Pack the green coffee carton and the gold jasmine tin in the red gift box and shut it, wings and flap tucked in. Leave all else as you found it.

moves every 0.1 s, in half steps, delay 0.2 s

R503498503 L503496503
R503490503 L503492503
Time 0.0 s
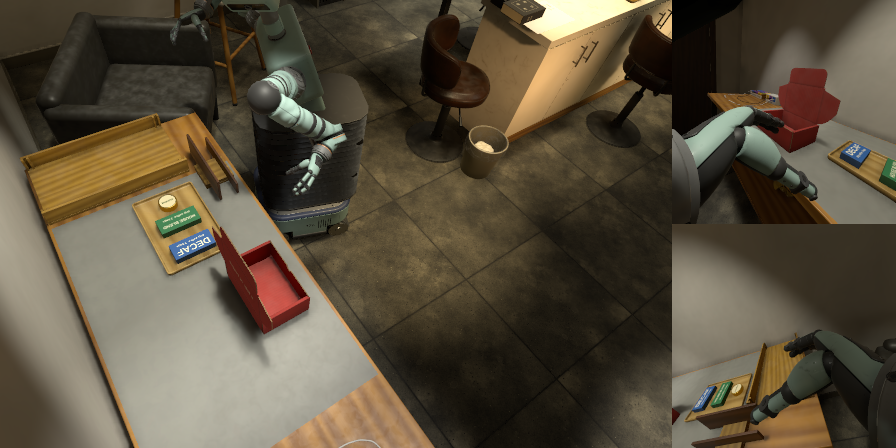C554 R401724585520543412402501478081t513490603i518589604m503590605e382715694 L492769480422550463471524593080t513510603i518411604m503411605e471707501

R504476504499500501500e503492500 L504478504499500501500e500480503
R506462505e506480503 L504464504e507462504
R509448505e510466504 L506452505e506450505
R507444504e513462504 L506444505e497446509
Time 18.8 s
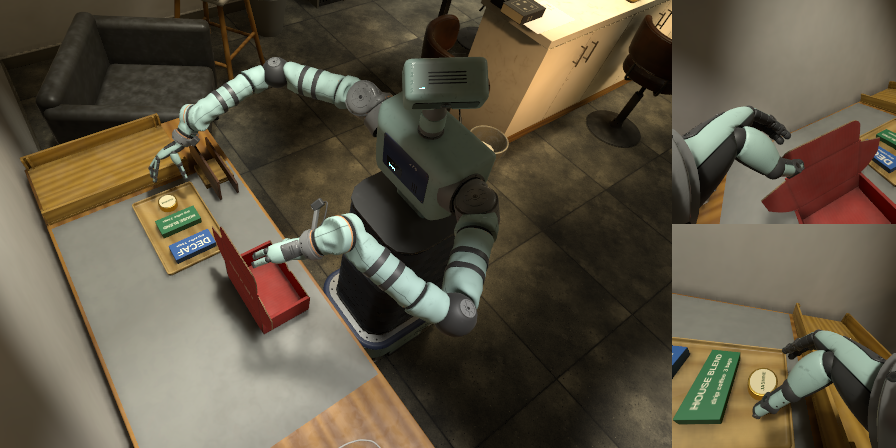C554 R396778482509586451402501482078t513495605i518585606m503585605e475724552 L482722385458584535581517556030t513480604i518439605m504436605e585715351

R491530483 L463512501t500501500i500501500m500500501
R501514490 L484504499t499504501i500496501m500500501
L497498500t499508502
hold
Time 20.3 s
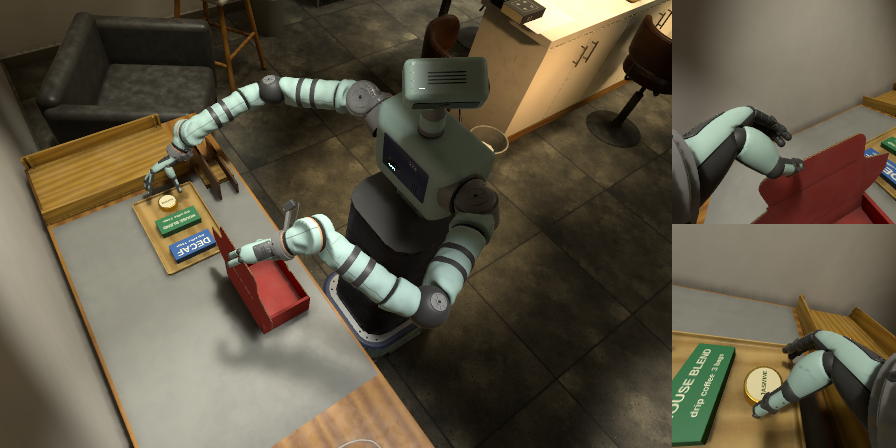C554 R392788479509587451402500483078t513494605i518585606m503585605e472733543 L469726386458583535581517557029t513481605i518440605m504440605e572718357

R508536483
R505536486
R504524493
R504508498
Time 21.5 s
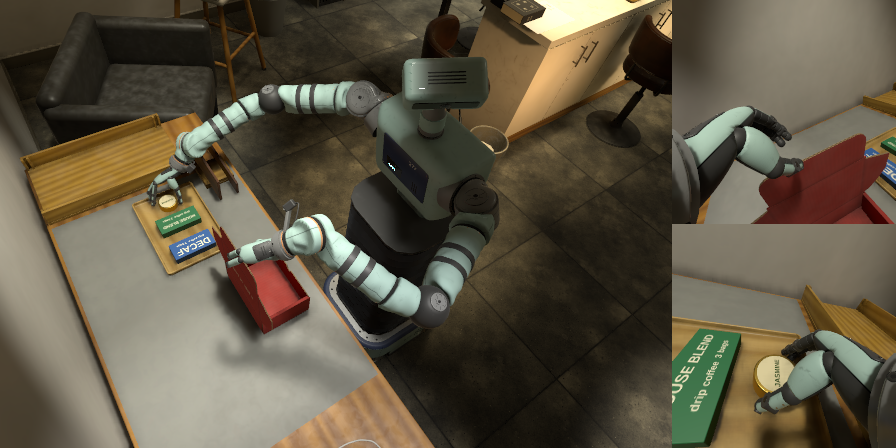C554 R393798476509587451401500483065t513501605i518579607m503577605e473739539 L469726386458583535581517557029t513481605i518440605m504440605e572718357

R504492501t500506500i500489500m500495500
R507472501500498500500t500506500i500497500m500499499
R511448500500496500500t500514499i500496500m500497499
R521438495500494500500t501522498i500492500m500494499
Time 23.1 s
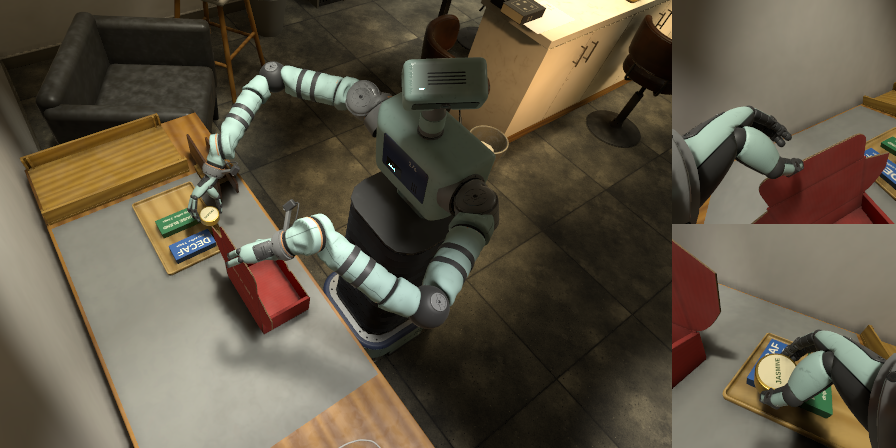C554 R435778450526587458415500447051t513509605i517572606m503571605e473725548 L469726386458583535581517557029t513481605i518440605m504440605e572718357

R587482445500478500500
R583484444500478500500
R580486438499478499500
R577490433499478499500
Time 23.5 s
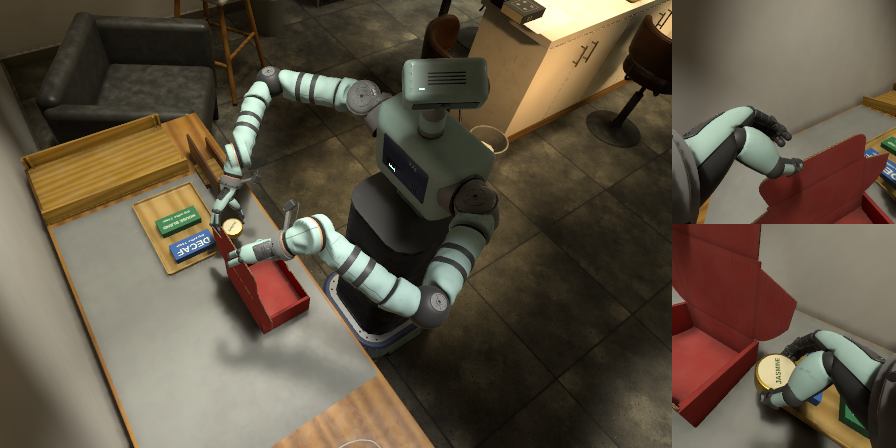C554 R454775438533587463425500434051t513509605i517572606m503571605e471726543 L469726386458583535581517557029t513481605i518440605m504440605e572718357

R571492427500478500500
R563496422500478500500e492510418
R558498418500478500500
R555498418500480500500
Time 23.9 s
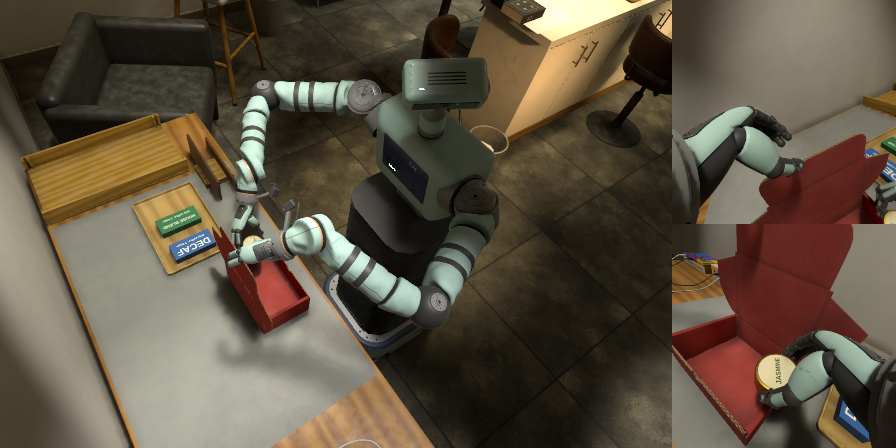C554 R470773423539587469437500422051t513509605i517572606m503571605e469729531 L469726386458583535581517557029t513481605i518440605m504440605e572718357

R555502418499480501500
R553510421497484500500
R550520429499490499500
R538522448500496500500
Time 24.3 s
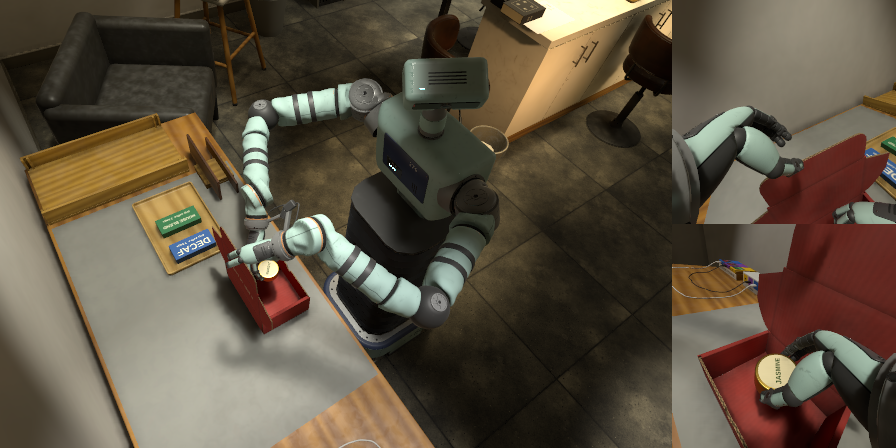C554 R481774404543587476451500413051t513509605i517572606m503571605e469732511 L469726386458583535581517557029t513481605i518440605m504440605e572718357

R526518467499498501500
R514510485
hold
hold
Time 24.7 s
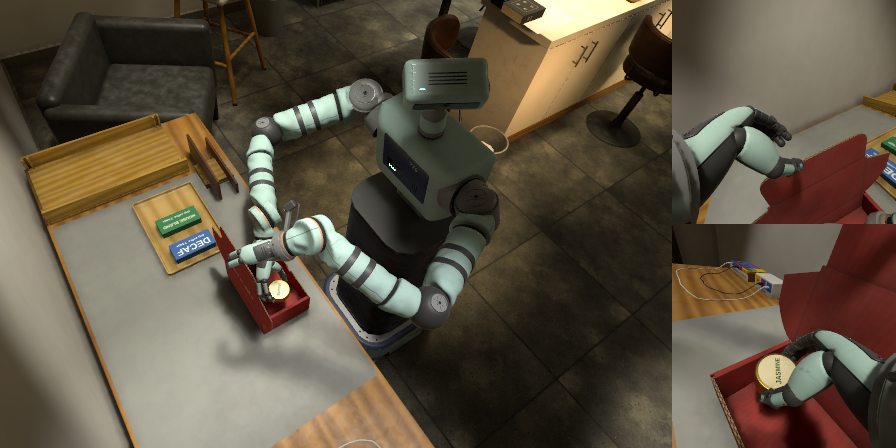C554 R489779393545587478454500411051t513509605i517572606m503571605e472736498 L469726385458583535581517557029t513481605i518440605m504440605e572718357

hold
hold
Rt500521497i500487499m501490499
R502498504
R500498506
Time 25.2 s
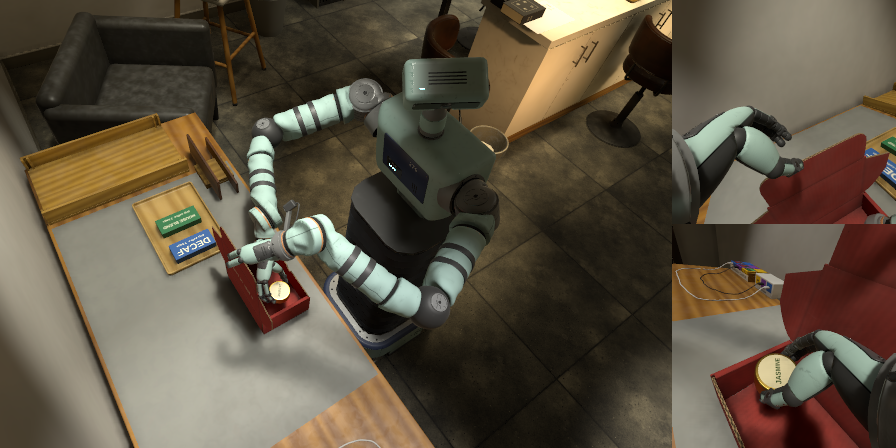C554 R489780393544587477454500411051t513509605i517572606m503571605e473737498 L469726386458583535581517557029t513481605i518440605m504440605e573718357

hold
hold
hold
R501516501 L497510509t500494500i500506500m500505500
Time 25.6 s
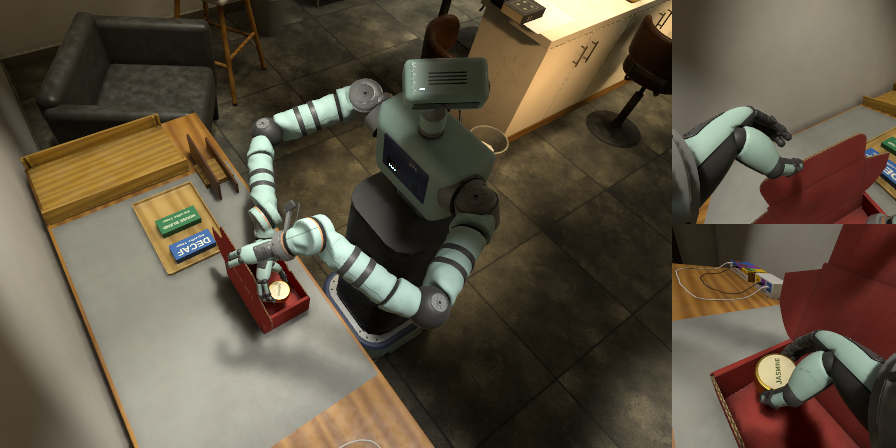C554 R488780393544587477454500411051t512509605i518572606m503571605e473737498 L469726386458583535581517557029t513481605i518440605m504440605e573718357

R501536501 L491524516499502501500
R500550503 L486532520t500494500i500506500m500506500
R503554503 L487534523500500500500t500495500i500506500m500506500
R503546503 L491528519t500495500i500506500m500506500
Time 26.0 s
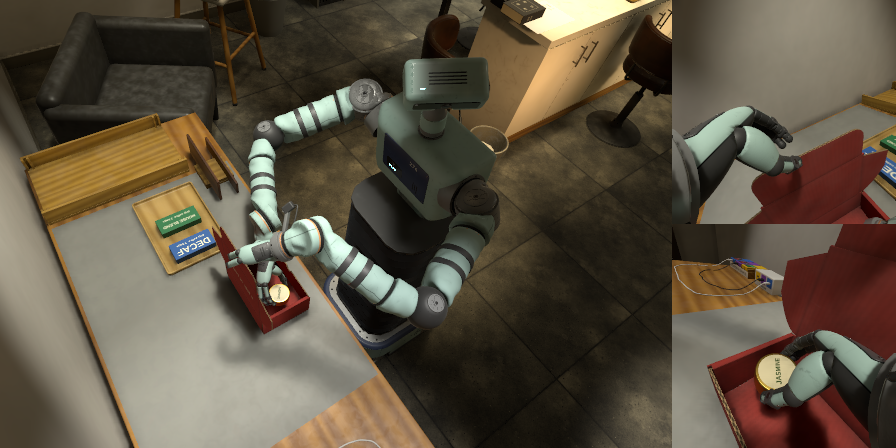C554 R488785393545587477454500411051t512509605i518572606m503571605e473739498 L468730387457583535581518556020t513477605i518445606m504444606e572720357

R503532503 L495518514t500495500i500506500m500506500
R501524501 L499508507t500495500i500506500m500506500
R501520501 Lt500495500i500506500m500506500
Lt500494500i500506500m500506500
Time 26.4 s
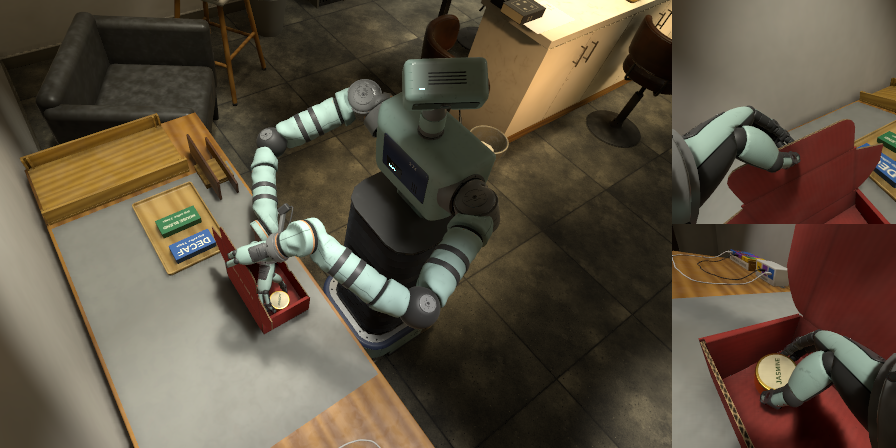C554 R488795393545586477454500411051t512509605i518572606m503571605e476745498 L465736391458583535581518556008t513472605i518451606m504451606e569724359

R503500503 Lt500494499i500505499m500505499
Lt500494498i499506498m500502499
Lt501484493i499512495m500504497
R501496501 Lt503474487i498517491m501507495
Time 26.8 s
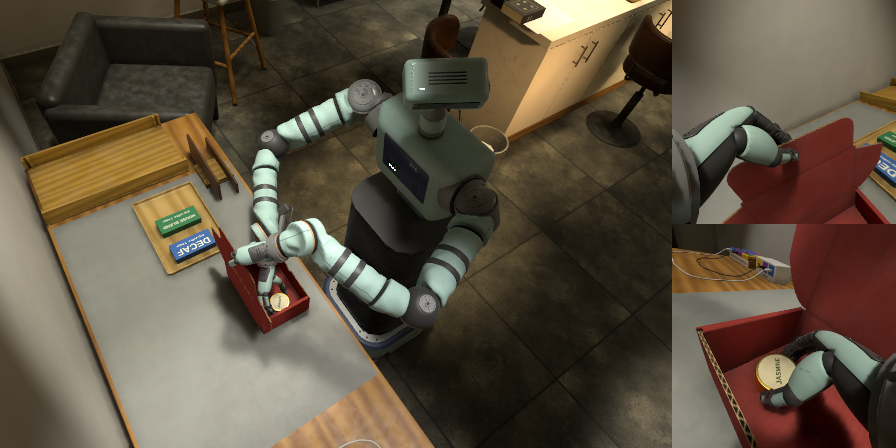C554 R488798394545587477454500411051t512509605i518572606m503571605e477747498 L465736391458583535581518556000t513468605i518455606m503456606e569724359

Lt503473486i498519490m501508495
Rt502521497i499487499 L502496504t503473486i497520490m500508495
hold
hold
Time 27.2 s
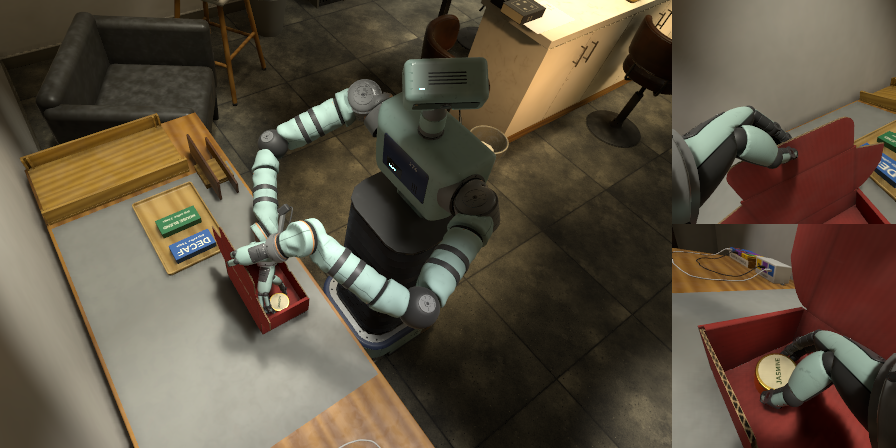C554 R488798394545587477454500411051t512509605i518572606m503571605e477747498 L465736391458583535581517556000t513466604i518456606m505457605e569724359

L503496503m502508496
L503496503
hold
Rt500511499i500494500m500495499
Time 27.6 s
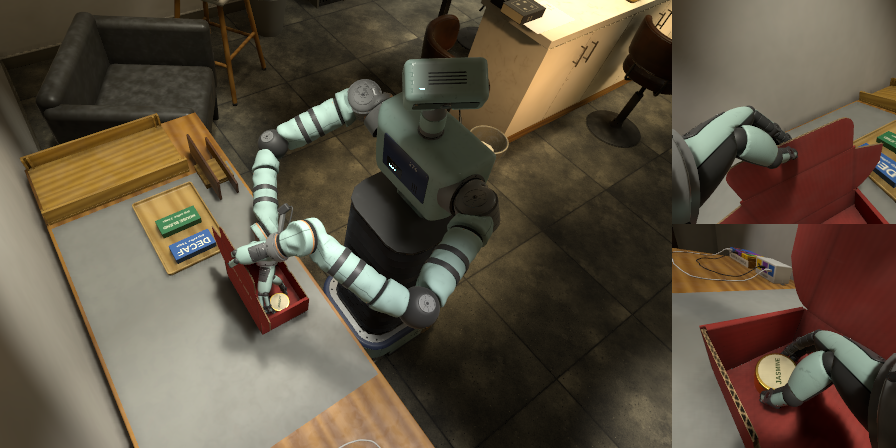C554 R488798394545587477454500411051t513509605i517572605m503571605e477747498 L465736391458583535581517556000t513466604i518456606m503457605e569724359

R501494501t499500500i500499500m500499500
Rt500499500i500501500m500501500
Rt500499500i500502500m500502500 Lt503475487
Rt500499500i500503500m500503500 L506498505495500506500
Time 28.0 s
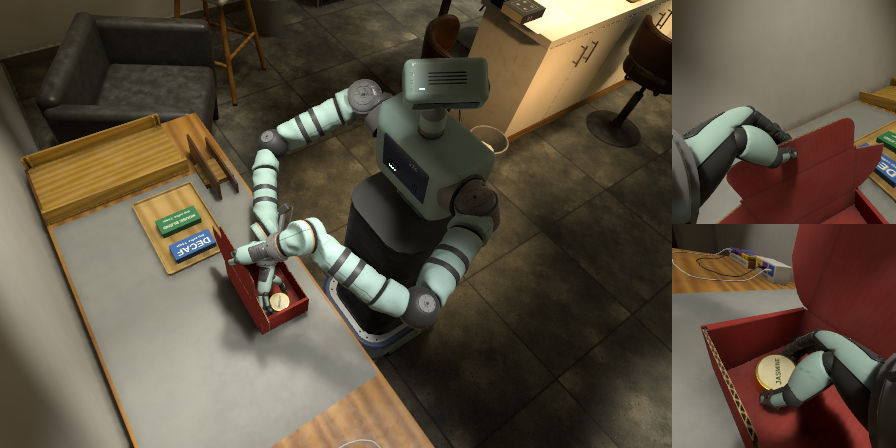C554 R488798393545587477454500411053t513507605i517572606m503572606e477747498 L465736391458583535581517556000t513466604i518456606m505457605e569724359

R503496503t500498500i500503500m500503500 L516498512485500519500
R500484506t500491500i500508500m500508500 L523500516480500528500
R496462513t500488500i500510500m500510500 L523502516480500530500
R489438523500498503500i500507500 L523504516480500530500
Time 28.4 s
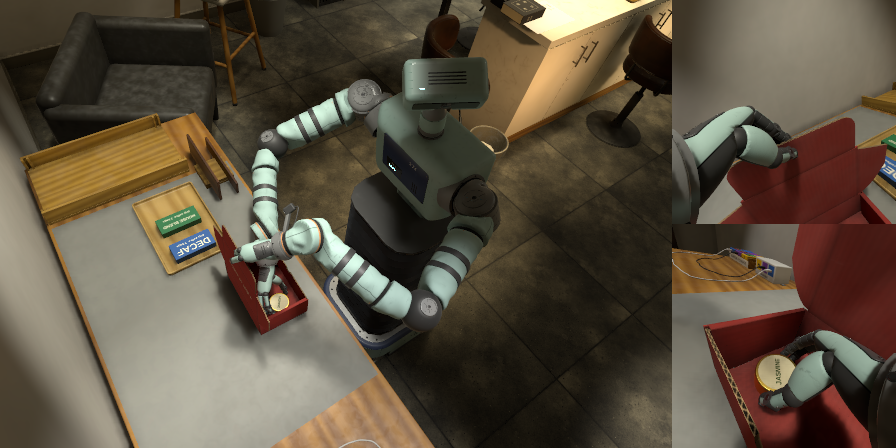C554 R488797394545586477454500411058t513505605i518576606m503575606e477747498 L467736392450581529579529555000t513466604i518456606m505457605e571726359

R483420533500494506500i500503500 L525504520478500529500
R477420547499488513500t500499500 L523506519478500529500
R476432563498482520500 L520508516480502530500
R470448573499478524500 L519510515480500530500
